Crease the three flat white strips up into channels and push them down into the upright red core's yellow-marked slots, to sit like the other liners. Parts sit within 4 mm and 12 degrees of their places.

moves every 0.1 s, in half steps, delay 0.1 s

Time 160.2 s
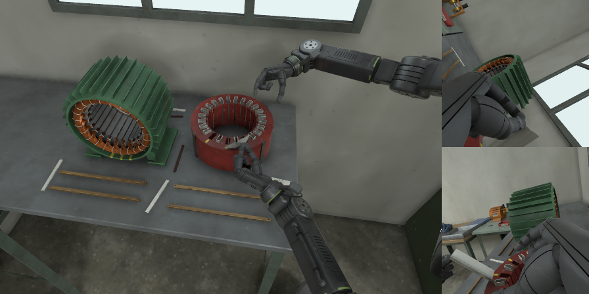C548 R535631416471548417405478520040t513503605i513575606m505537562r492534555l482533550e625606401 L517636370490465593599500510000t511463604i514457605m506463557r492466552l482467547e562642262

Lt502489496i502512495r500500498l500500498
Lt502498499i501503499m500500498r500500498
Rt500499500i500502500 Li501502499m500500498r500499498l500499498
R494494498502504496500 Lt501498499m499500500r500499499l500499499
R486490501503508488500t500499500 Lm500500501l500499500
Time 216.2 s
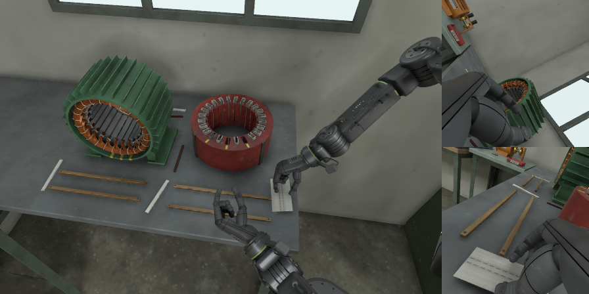C548 R546679365486592463402491515023t512512605i513559606m506537560r492533554l482534547e630598405 L505638337491464593599500510011t512476605i512443606m505464562r492467556l482467550e570640238

R502478498513496481500t500492499i500511499l500500501
R504486500509498488500t500497500l500500501
hold
hold
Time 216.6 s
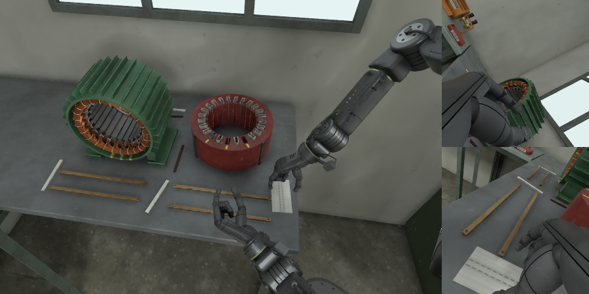C548 R547676365496595469401499513040t513503604i512575605m506537562r492533555l482534549e621588409 L505638337491464593599500510011t512476605i512443606m505464562r492467556l482467550e570640238

hold
hold
R500506500500494500500
R500512500500490500500
R500526500500490500500
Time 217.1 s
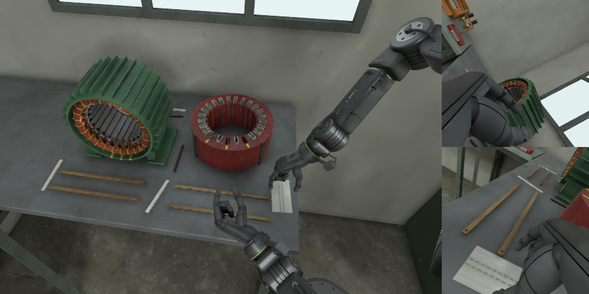C548 R547676365496595470401500512040t513503604i512575605m506537562r492533555l482534549e620588409 L505638337491464593599500510011t512476605i512443606m505464562r492467556l482467550e570640238

R500534500
R500534498
R502528498
R502520498
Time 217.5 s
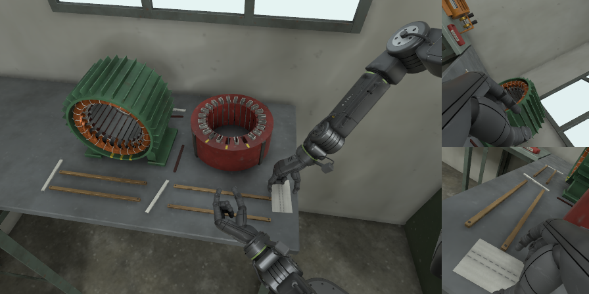C548 R547680365498595469400500507040t513503604i512575605m506537562r492533555l482534549e619590408 L505638337491464593599500510011t512476605i512443606m505464562r492467556l482467550e570640238

R502514498
hold
hold
R500502498
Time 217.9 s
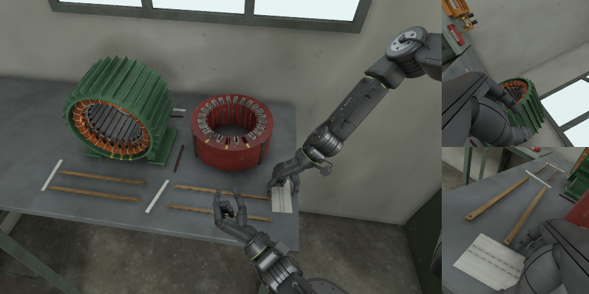C548 R547683365498595469400500507040t513503604i512575605m506537562r492533555l482534549e619592407 L505638337491464593599500510011t512476605i512443606m505464562r492467556l482467550e570640238

Rt499504500i500496500l501499501
Rt499506500i500494500
hold
Ri500494500
Rt499505500i500494500
Ri500494500
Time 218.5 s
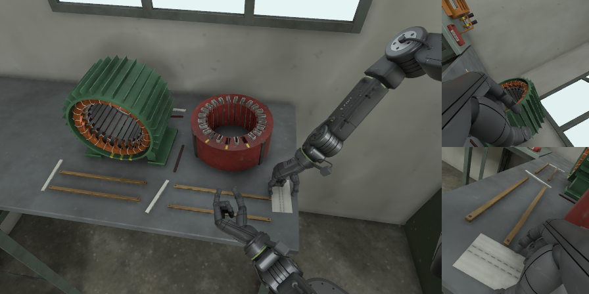C548 R547683365498595469400500507035t513505604i513570605m506537562r492533555l482533550e619592407 L505638337491464593599500510011t512476605i512443606m505464562r492467556l482467550e570640238

Rt500505500i500495500
Rt500505500i500495500
Rt500505500i500495500
Rt499505500
Rt499505500i500495500
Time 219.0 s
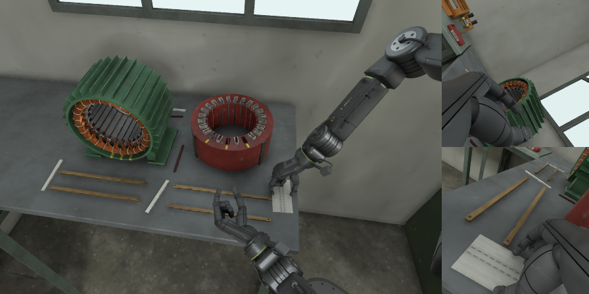C548 R547683365498595469400500507030t513509604i513565605m506537562r492533555l482533550e619592407 L505638337491464593599500510011t512476605i512443606m505464562r492467556l482467550e570640238

Rt499505500
Rt499501500i500499500
Rt500505500i501495500m500500499r500501499l500500499
Rm500500498r500500498l500500498
Rm500500497
Rr500500497l500500498
hold
Rm500500498l500501499
hold
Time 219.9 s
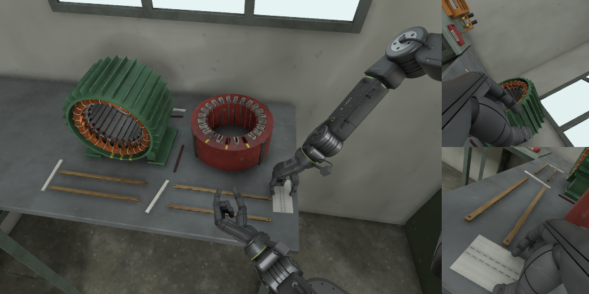C548 R547683366497595469400500508028t514510605i513564606m506537559r492534552l482533547e619592407 L505638337491464593599500510011t512476605i512443606m505464562r492467556l482467550e570640238

hold
R502498496
R502490496
R502478496
R500464498e491468510
R500448498
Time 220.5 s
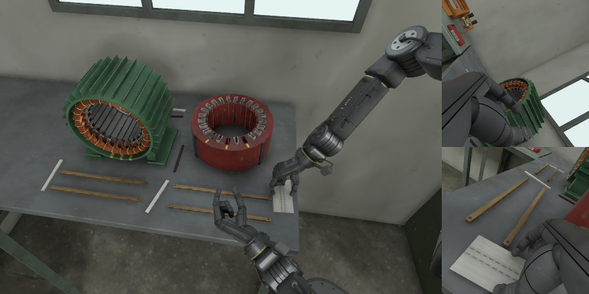C548 R547681365498595469400500507028t513510605i513564606m506537557r492534552l482534547e619590408 L505638337491464593599500510011t512476605i512443606m505464562r492467556l482467550e570640238

R502440498
R502452498
hold
hold
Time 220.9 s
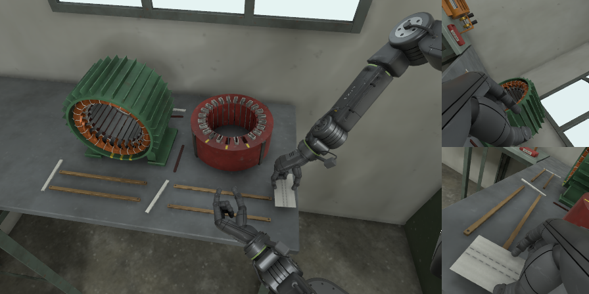C548 R547673365497595469400500507028t513510605i513564606m506537557r492534552l482534547e619583410 L505638337491464593599500510011t512476605i512443606m505464562r492467556l482467550e570640238

hold
R500498498
hold
R498488494498500502500
R495470490494500506500
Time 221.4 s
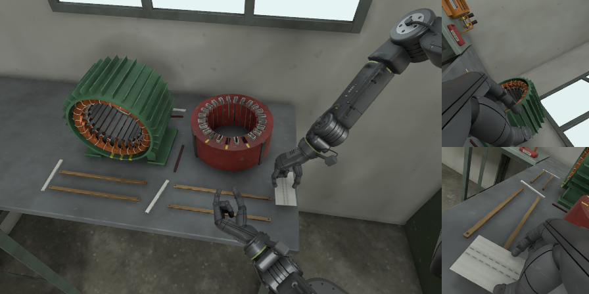C548 R547672365498595469400500507028t513510605i513564606m506537557r492534552l482534547e619583410 L505638337491464593599500510011t512476605i512443606m505464562r492467556l482467550e570640238

R487450481483498511500
R480436473475498517500
R469430474465494520500
R457426482459490520500
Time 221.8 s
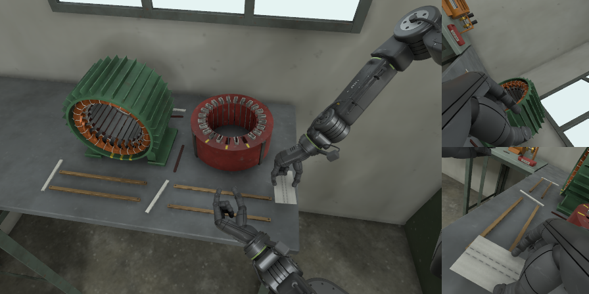C548 R545666363493593463400496507028t513510605i513564606m506537557r492534552l482534547e621582410 L505638337491464593599500510011t512476605i512443606m505464562r492467556l482467550e570640238

R442424501455486513500
R427424524454484507500
R413426549456482499500e406434491 L502502508
R402434573460482494500e393448478 L509506525e508504529
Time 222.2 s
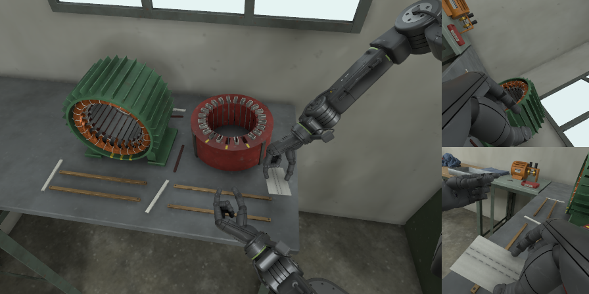C548 R536654361489580441401488502028t513510605i513564606m506537557r492534552l482534547e617577411 L505638337491464593599500510011t512476605i512443606m505464562r492467556l482467550e570640238

R403444583467482488500e396478470 L517512547
R411458585473484484500e402506462 L526518572
R428478574479486485500e418534459 L533522590
R447498559485490487500e434552460 L538524602e491506588
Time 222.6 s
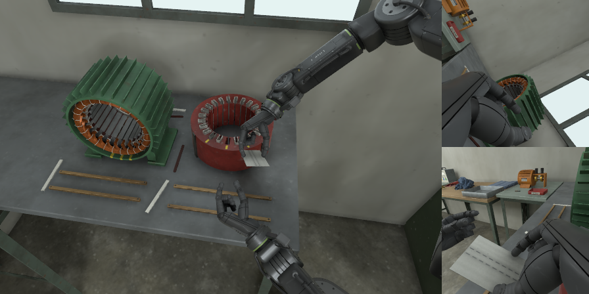C548 R521644373500566425400493494028t513510605i513564606m506537557r492534552l482534547e601571407 L507640343490464593599500510011t512476605i512443606m505464562r492467556l482467550e572641245

R466508538490494491500e456552467 L538524602500500500500e477506583
L535524596e466502576
R494504506498500498500 L529520580e462498566
R500500500 L524516563e465496554
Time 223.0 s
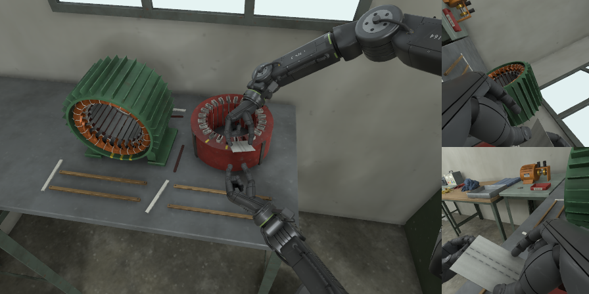C548 R514644381508560421401499489028t513510605i513564606m506537557r492534552l482534547e592578401 L513644360490464593599500511011t512476605i512443606m505464562r492467556l482467550e569642258

L518510543e474496539
L509506525e485498523
L504502508e491498512
Le496500504
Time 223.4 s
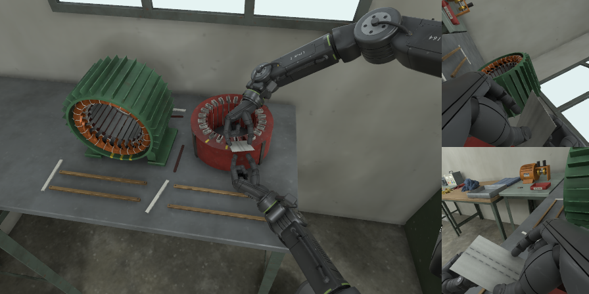C548 R514644382508560420401499490028t513510605i513564606m506537557r492534552l482534547e592579401 L516646369490464593599500511011t512476605i512443606m505464562r492467556l482467550e565641265

L502498498500498500500
hold
hold
L500500496500500500500
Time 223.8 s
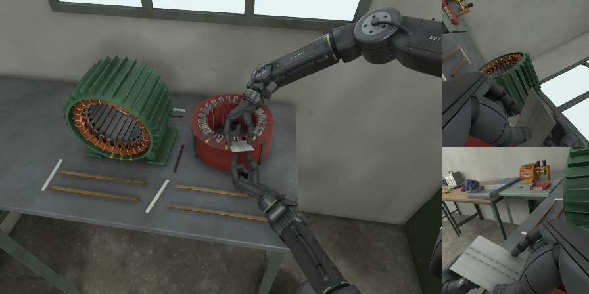C548 R514644382508560420401499490028t513510605i513564606m506537557r492534552l482534547e592579401 L516646370490464593599500511011t512476605i512443606m505464562r492467556l482467550e565641266

R500500498
R498510498
R498518498 L498500496e488500497
R498522498 Le486500497
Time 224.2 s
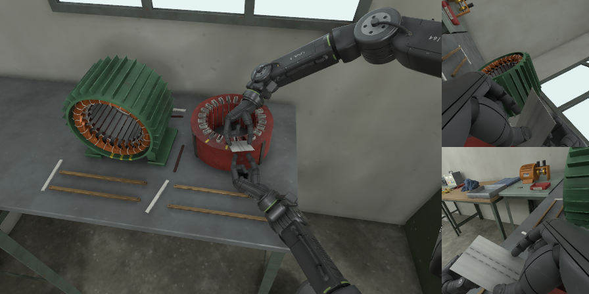C548 R513645382508560420401499490028t513510605i513564606m506537557r492534552l482534547e591580400 L516647369490464593599500511011t512476605i512443606m505464562r492467556l482467550e564641266

R498520498
hold
R500506498i500496499r500501499l500500499
Rt499501500i499501500m500500501r500501500l501500500
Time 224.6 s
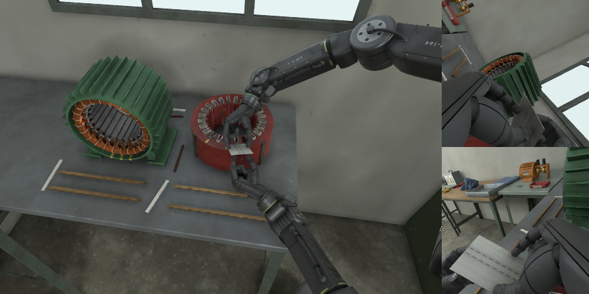C548 R513648382508560420401499490028t513510605i513564606m506537557r492534552l482534547e590582399 L515647369490464593599500511011t512476605i512443606m505464562r492467556l482467550e563641265

Rt499494500i499510500m500500503r500500502l500499502
Rt500489500i500516500m500500505r500500503
Rt500488500l500499502
Rr500500502l500500501
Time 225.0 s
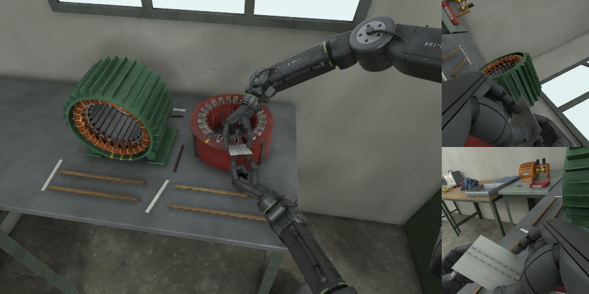C548 R513648382508560420401499490036t513506605i512572606m506536560r492534553l482533548e590583399 L516647369490464593599500511011t512476605i512443606m505464562r492467556l482467550e563641265

Rl500500502
Rl500500501
Rr500500501
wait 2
R502486506
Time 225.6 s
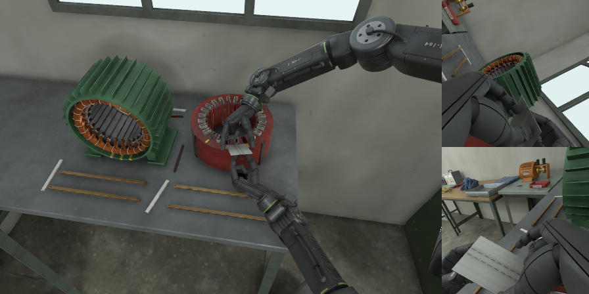C548 R513648382508560420401499490048t513498605i513580606m506537562r492534556l482533550e590583399 L516647369490464593599500511011t512476605i512443606m505464562r492467556l482467550e563641265

R503476512502500498500
R520472509508496496500
R540474500516492495500e534458530
R557476491522488493500
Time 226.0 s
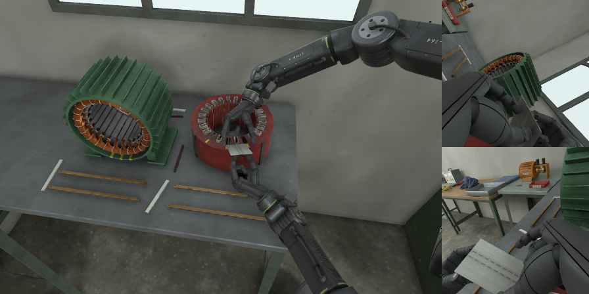C548 R514645384509562422401500489048t513498605i513580606m506537562r492534556l482533550e591580400 L515647369490464593599500511011t512476605i512443606m505464562r492467556l482467550e563641265

R561478487524488493500
R547490485e535464520
R527504484510494497500e520492509
R511512485e506512502
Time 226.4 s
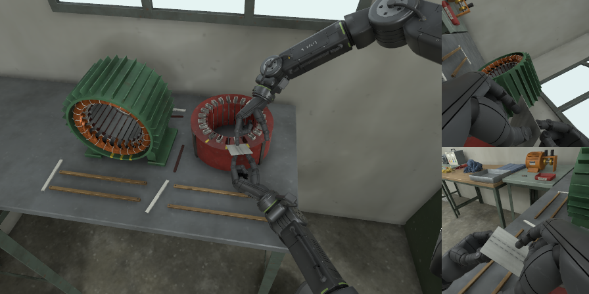C548 R523643383515570430401505484048t513498605i513580606m506537562r492534556l482533550e598571406 L516647369490464593599500511011t512476605i512443606m505464562r492467556l482467550e563641265

R503514486
R501508490
R500504492
L500494500
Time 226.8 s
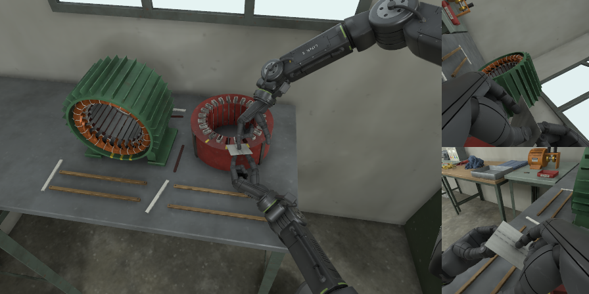C548 R524645381516571431402506483048t513498605i513580606m506537562r492534556l482533550e600573406 L515647369490464593599500511011t512476605i512443606m505464562r492467556l482467550e563641265

L500490502e492498504
L498486506e488498505
L498486508i500501499e484498505
L497484510t501500499e486498507
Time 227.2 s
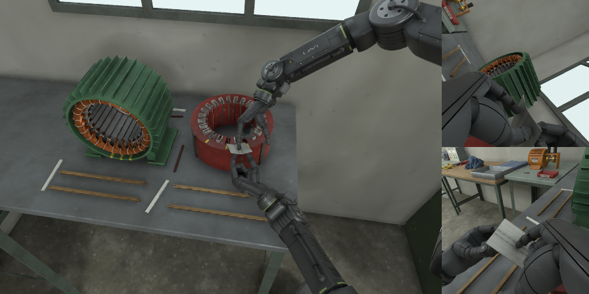C548 R524645381516571431402506483048t513498605i513580606m506537562r492534556l482533550e600573406 L515646370490464593599500511010t512476605i512443606m505464562r492467556l482467550e563641266

Ri499500500 L497484510i501502499e486498507
R502502494 L500484508e488498505
L500486508t501500500i500501500e488498505
L500486508t501494499i501505499m500500499r500500499l500500499e488498505
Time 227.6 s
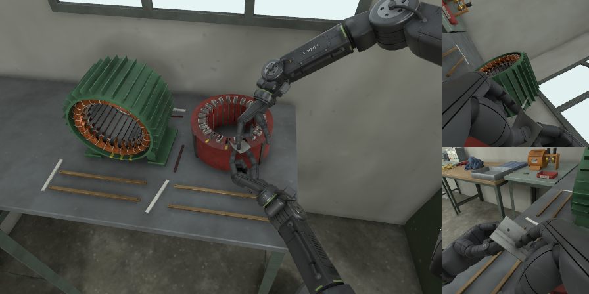C548 R524645381516571431402505483049t513498605i513581606m506537562r492534556l482533550e600573406 L515644372490464593599500511010t512476604i513444605m505463563r492467556l482467550e560641266

L500486508t502493499i501506499m500500498r500500498l500500498e488498505
Ri499500499 Lt501494499m500500497r500500497e490498505
L500492502t501496499i501506498m500500497l501500498
Lt501495499i501507498m500500497r500500498l501500498
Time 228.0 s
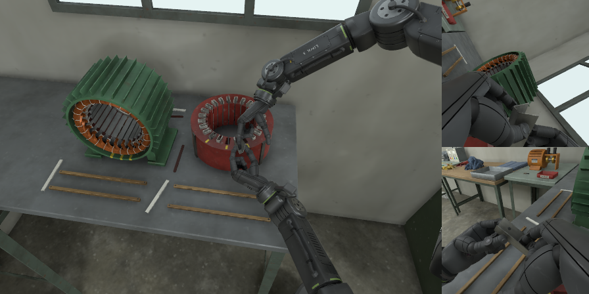C548 R524645381516571431402505483048t513498605i513579605m506537562r492534556l482533550e600573406 L515642373490464593599500511004t513472603i513446605m505463560r492467554l482467549e559641267

Lt501494499i501508498m500500497r500500498
Ri499502500 Lr500500498l500500498
Ri499503500 Lt500496499i500505499m500500497r500500498
Lt500499499i500503499r500500498l500500498
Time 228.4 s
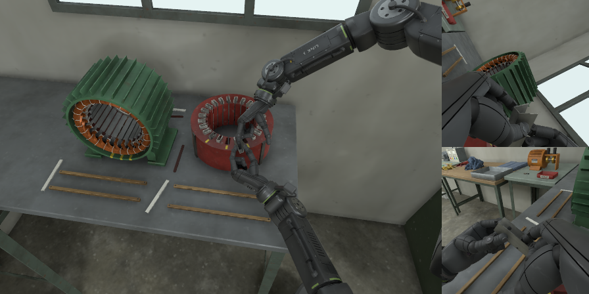C548 R524645381516571431402505483048t513498605i513579605m506537562r492534556l482533550e600573406 L515642373490464593599500511003t513471604i513447604m505463557r492467551l482467546e558641267

Lt500501500i500502500r500499498l500499499
R500496500i499503499 Lt500502500i500501500m500500501r500499499
R500486508 Lt500502501i500500501m500500502r500499501l500500501
R499472518 Lt501497500i501505499m500500503
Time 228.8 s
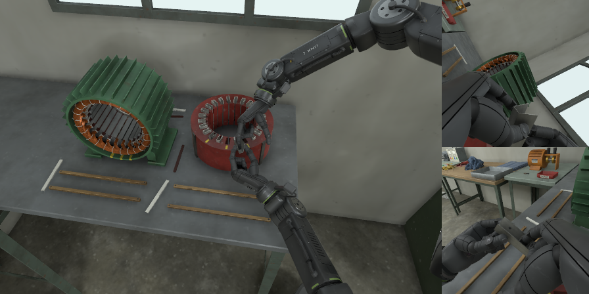C548 R524645381516571431402505483048t513498605i512580605m506537562r492534556l482533550e600573406 L515642373490464593599500511006t512473603i513446605m505463556r492466550l482466545e558641267

R497458526 Lt502491498i502511497m500500501r500499500
R498452528i501501500 Lt501494499i501507498m500499498r500499498l500499499
R498452528i501500501 Lt501493498i501507498m500500497
R502460530498504502500t500504500i501493501 Lt500493498l501499498
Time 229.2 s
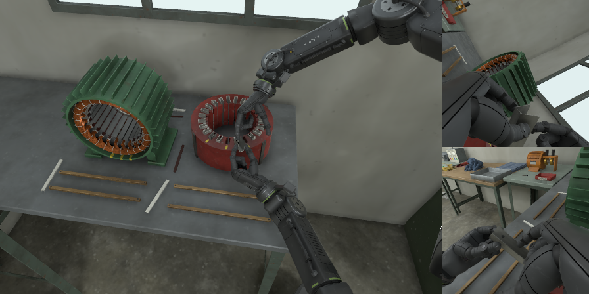C548 R523638386516571431402506483049t513498605i512583605m506537562r492534556l482533550e600569407 L515642373490464593599500511004t513472604i513448605m505463556r492465549l482466545e558641267

R508472533492510508500 Lm500500498r500499499l500499498
R519482547487516513500t500504500i500496500
R532486568481524521500t500501500
R543486589477528525500t500508500i500494500m500500499r500500499
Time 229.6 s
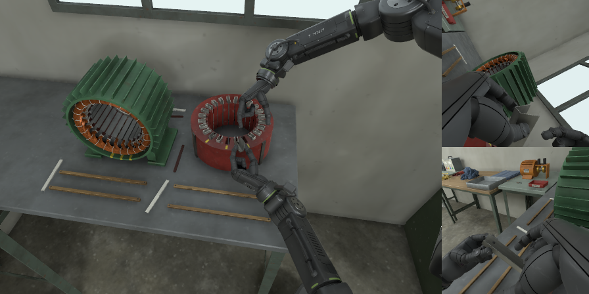C548 R525634393507567426400499490042t513502605i513576606m506537562r492534556l482533550e606570409 L515642373490464593599500511004t512472604i513448605m505463554r492464548l482465543e558641267

R548486601474532527500t500501500i500499500m499500500r499500500
R548486601476532527500t500507500i500493500m500500499r500500499 L500496496
R545488591479530525500t500498500i500502500m500500501r500500501 L500494492
R536490570481524521500 L501488486
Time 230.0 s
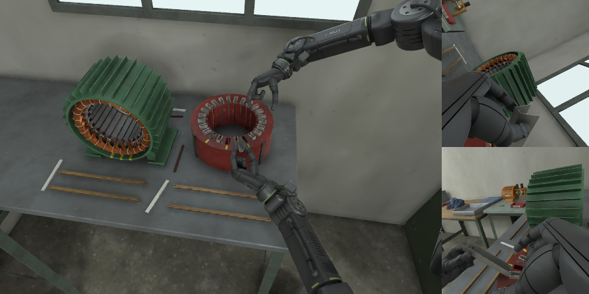C548 R532632410484556418402484509035t513507605i513572606m505537562r492534555l482533550e617577411 L515641373490464593599500511003t512471604i513449605m505463554r492464548l481465543e559641266

R525492548485520517500 L501482482
R516494527489514511500 L501476480t501496499r499500499
L501472484
L501476490
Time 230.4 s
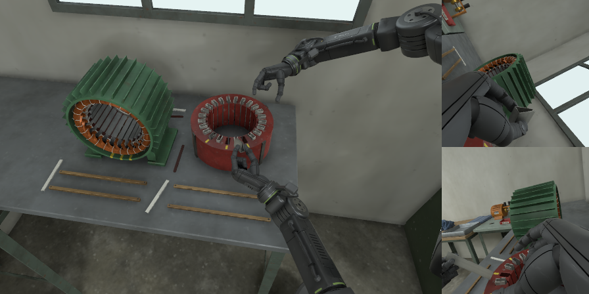C548 R535631416473548417404478518039t513504605i513575606m505537563r492534556l482533550e620580411 L515639371490464593599500511000t512468603i514451604m505463554r492464548l481465543e560641264

L500484494
hold
hold
hold
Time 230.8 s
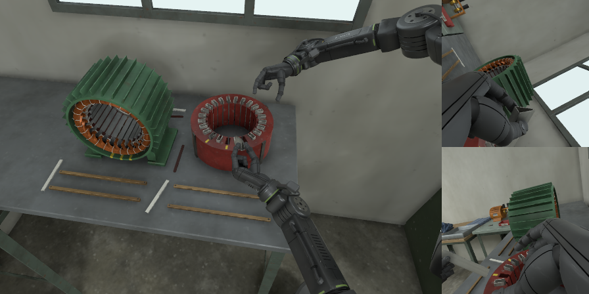C548 R535631417472548417404478519039t513504605i513575606m505537563r492534556l482533550e621581410 L515636370490464593599500511000t513468603i514451604m505463554r491464547l481465543e561641263

hold
hold
R498498496
hold
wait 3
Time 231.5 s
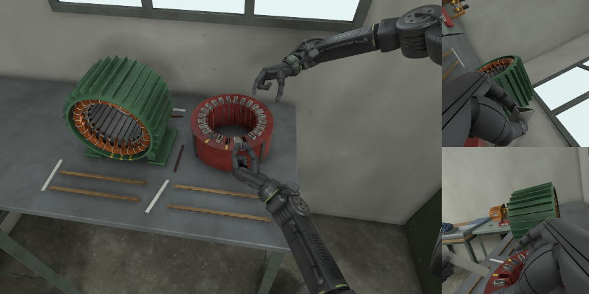C548 R535631417472548417404478519039t513504605i513575606m505537563r492534556l482533550e620581410 L515636370490464593599500511000t513468603i514451604m505463554r491464547l481465543e561641263

L500484502500508502500i500502500
L500468508498514504500t501498500r500500501l501501501
L497454514496524508500t501499500m500500501
L497448518491532510500
L499450522487538511500t500497499i500503499m500500502r500501501l500500501
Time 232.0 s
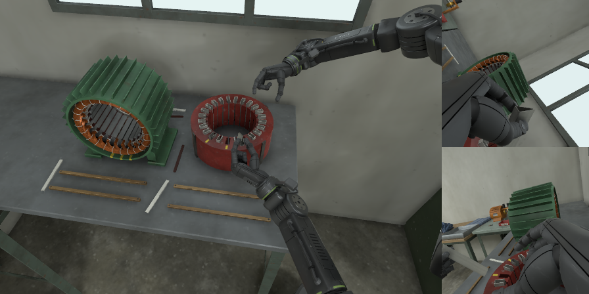C548 R535631416472548417404478519039t513504605i513575606m505537563r492534556l482533550e620581410 L515632372499465594600503503000t513468603i514451605m505463554r491464548l482466544e557641261

L501454522485542513500
L503460522481542515500t500497499
L505468522477540515500t501497499
L505474522473538514500t501496499i501504499
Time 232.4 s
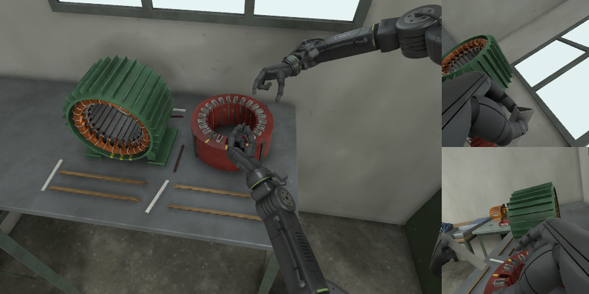C548 R535631416472548417404478519039t513504605i513575606m505537563r492534556l482533550e620581410 L516625376519473594598508482000t513468603i513451604m505463555r491465549l482466545e549640260

L507480522469536514500t501495499i501505499m500500499r500499499l501500499
L507486524467532516500t501494498i501506498m500499498
L505492524463528516500t501494498i501507497r500499498
L501498526461522516500t501495499i501505498l500499499
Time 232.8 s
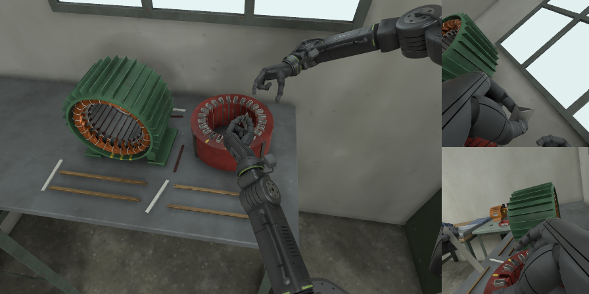C548 R535631416472548417404478519039t513504605i513575606m505537563r492534556l482533550e620581410 L518622381542493591590511459000t513467603i514452604m506462554r491464549l482466544e544639263

L498502528457516516500t500497499i500504499m500500499
L494506528455510515500i500502499e493488552
L490508529455504515500t501496499i500504499e475482549
L484510531453498515500t501495498i501505498e465478548
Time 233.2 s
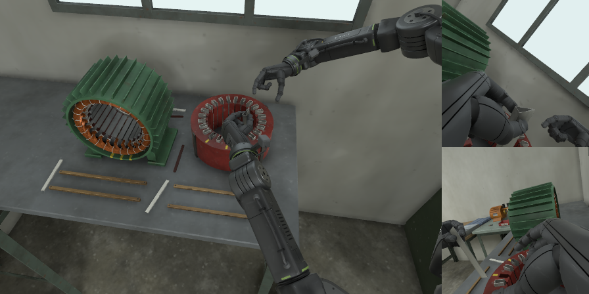C548 R535631417472548417404478519039t513504605i513575606m505537563r492534556l482533550e620581410 L518624386550518585585508448000t513468603i513452604m506462553r491464547l482465543e544637271

L482508531455494515500t501494498i501506498e463474552
L480506533455488515500i501507498e467472554
L478504533457482516500t501494498e467470556
L476502533459476514500e469466558
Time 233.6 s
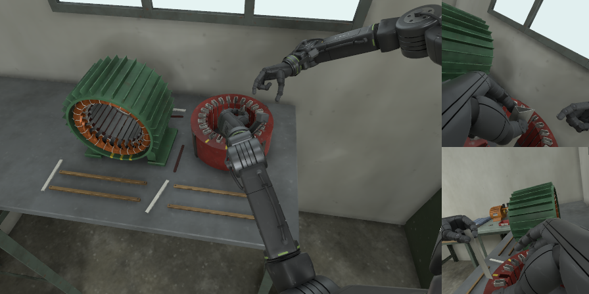C548 R535631416472548417404478519039t513504605i513575606m505537563r492534556l482533550e620581410 L515626391546540579586502449000t513467603i514452604m506462553r491464547l482465543e540635277

L474498531463474514500t501493498e471464558
L476496527467472514500i501507498e473462553
L477498523473472512500e473464547
L483504517479476511500t501495499i501506498e478470537
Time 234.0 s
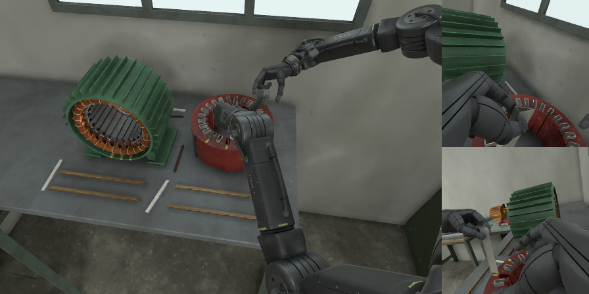C548 R535631417472548417404478519039t513504605i513575606m505537563r492534556l482533550e621581411 L510627397530562573593499463000t513467603i513452605m506462553r491464547l482465543e534628287

L487510511486482507500t501496499i501505498e485478525
L492508504492488506500t500499500i500502499m500500501
Lm500501502r500501501l500501501
Lm500501503r500501502l501501502
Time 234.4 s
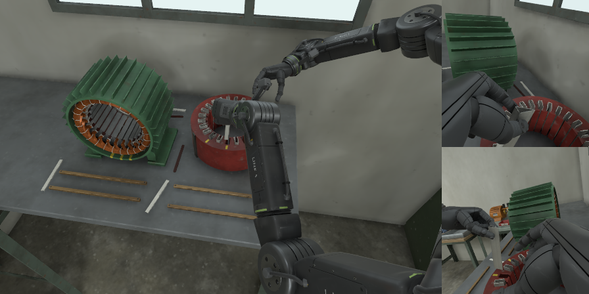C548 R535631417472548417404478519039t513504605i513575606m505537563r492534556l482533550e621581411 L508629399520568570596500472000t513468604i514452605m506462553r491464547l482465543e532625290

Lt501497499
Lm500500502r500500502
hold
L502504500498500498500l500501501
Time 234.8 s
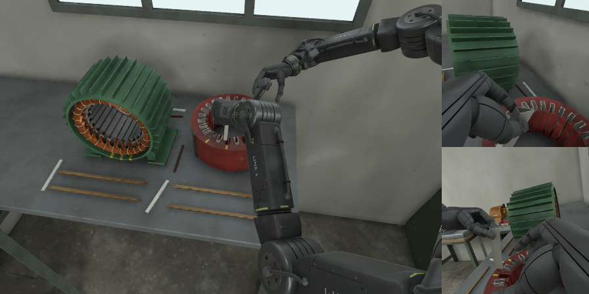C548 R535631416472548417404478519039t513504605i513575606m505537563r492534556l482533550e621581411 L507629399519569570596501473000t513468604i513451605m506463556r491465550l482466545e532625290

L506510506496502498500m500500501e489488509
L506516508494502498500e485486509
L504520506e482488505
L502520500e488494499
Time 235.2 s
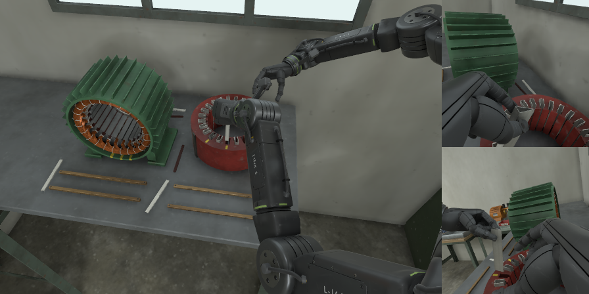C548 R535631416472548417404478519039t513504605i513575606m505537563r492534556l482533550e621581411 L508631400520570568596500472000t513468604i513451605m506463557r491465550l482467546e531624291

L502518498e494498498
L504514498e496498500
L508510500e496496502
L510506503e492492504
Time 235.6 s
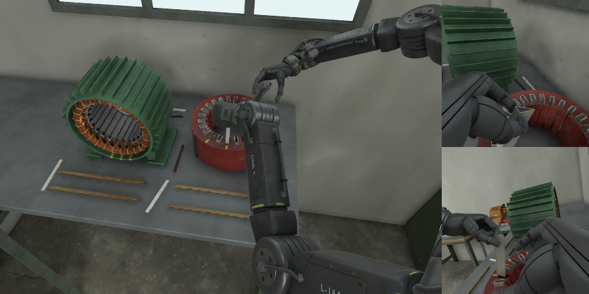C548 R535631416472548417404478519039t513504605i513575606m505537563r492534556l482533550e621581411 L508634401520571568596499472000t513468604i513451605m506463557r491465550l482467546e529624291

L508502502504500498500e488492501
L504502498506500498500e490498493
L500502492512500497500e493506486
L499504486516500495500
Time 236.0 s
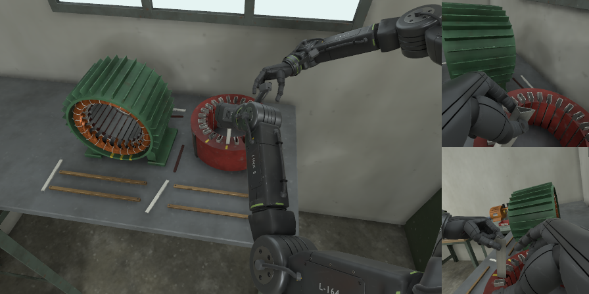C548 R535631417472548417404478519039t513504605i513575606m505537563r492534556l482533550e621581411 L509635401521569569596499472000t513468604i513451605m506463557r491465550l482467546e528623290

L497506480520500493500
L493510476522500493500
L491512473522500493500
L493512476520500493500
